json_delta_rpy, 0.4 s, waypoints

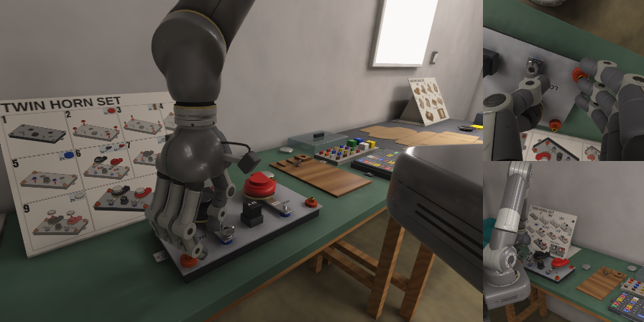R 240 411 75, -2 2 -100, -74 67 2, 39, tips 0 -32 176, 30 30 178, 0 31 178, -30 30 178. Camera -110 383 327, 93 -11 -36, -11 -99 0

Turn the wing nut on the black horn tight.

{"arm": {"position": {"x": -2.5, "y": -42.5, "z": -1.1}, "rotation": {"roll": 0.4, "pitch": -0.2, "yaw": 4.8}, "grip": 0.27, "thumb": {"thumb_x": 0.0, "thumb_y": -1.3, "thumb_z": -0.1}, "index": {"index_x": 0.0, "index_y": 0.2, "index_z": -0.1}, "middle": {"middle_x": 0.0, "middle_y": 0.6, "middle_z": -0.1}, "ring": {"ring_x": 0.0, "ring_y": -0.4, "ring_z": 0.1}}}
